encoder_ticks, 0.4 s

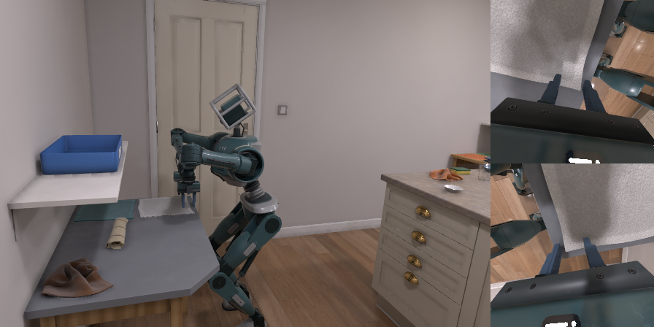R joints 99 46 -108 139 85 -77 4, 288 -142 797, 1 1 -100, 100 -3 1, 42. L joints 108 24 -114 129 93 -68 10, 295 63 799, 0 0 -100, -100 3 0, 42. Torso joints 265. Base. Camera 567 1673 1426, -32 -92 -24, -95 32 4
3180,2569,816,3625,3017,1174,2092,42,3275,2322,755,3519,3104,1280,2157,42,265,0,0,2048

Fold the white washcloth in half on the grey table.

3169,2563,809,3624,3002,1179,2099,39,3267,2319,748,3519,3091,1284,2163,39,265,0,0,2048
